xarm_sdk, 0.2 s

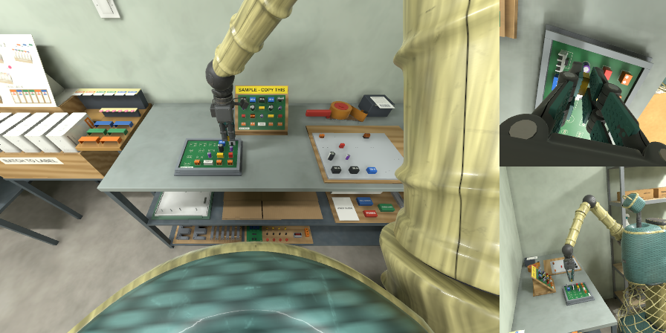R 682 39 105, -1 -2 -100, -100 8 1, 11. Base. Camera 128 -6 554, 65 -5 -76, -7 -100 0
arm.set_servo_cartesian([682.0, 38.5, 104.7, 179.6, -0.9, -94.5])
arm.set_gripper_position(85)
base.move(0.0, 0.0, 0.0)

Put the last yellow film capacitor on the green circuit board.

arm.set_servo_cartesian([682.3, 81.5, 103.1, 179.7, -0.5, -94.5])
arm.set_gripper_position(3)
base.move(0.0, 0.1, 0.0)
